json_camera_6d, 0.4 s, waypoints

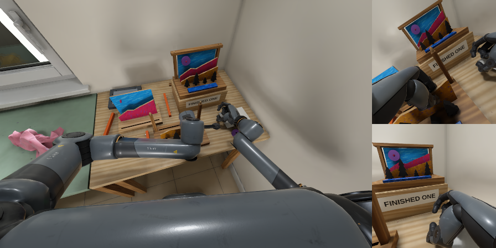R 172 -56 736, -60 9 79, 30 -89 33, 11, tips 18 27 108, 26 65 109, 6 44 75, -13 41 66. L 24 7 654, 9 43 90, 28 86 -43, 0, tips 16 -39 124, 24 -56 125, 6 -55 125, -14 -43 56. Base. Head -4 57. Camera 638, 0 -54 -84
{"right": {"position": [0.172, -0.056, 0.736], "rotation": [-0.740, -0.437, -0.512, 0.301, -0.895, 0.330], "gripper": 0.011, "thumb": [0.018, 0.027, 0.108], "index": [0.026, 0.065, 0.109], "middle": [0.006, 0.044, 0.075], "ring": [-0.013, 0.041, 0.066]}, "left": {"position": [0.024, 0.007, 0.654], "rotation": [0.956, -0.290, 0.042, 0.279, 0.857, -0.433], "gripper": 0.000, "thumb": [0.016, -0.039, 0.124], "index": [0.024, -0.056, 0.125], "middle": [0.006, -0.055, 0.125], "ring": [-0.014, -0.043, 0.056]}, "base": [0.000, 0.000, 0.000], "head": [-0.076, 1.003]}

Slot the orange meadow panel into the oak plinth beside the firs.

{"right": {"position": [0.172, -0.056, 0.736], "rotation": [-0.740, -0.437, -0.512, 0.301, -0.895, 0.330], "gripper": 0.011, "thumb": [0.017, 0.027, 0.108], "index": [0.025, 0.065, 0.109], "middle": [0.006, 0.044, 0.074], "ring": [-0.013, 0.041, 0.066]}, "left": {"position": [0.022, 0.013, 0.657], "rotation": [0.954, -0.300, -0.004, 0.273, 0.874, -0.403], "gripper": 0.000, "thumb": [0.020, -0.060, 0.116], "index": [0.023, -0.046, 0.121], "middle": [0.006, -0.044, 0.119], "ring": [-0.014, -0.043, 0.056]}, "base": [0.000, 0.000, 0.000], "head": [-0.076, 1.003]}
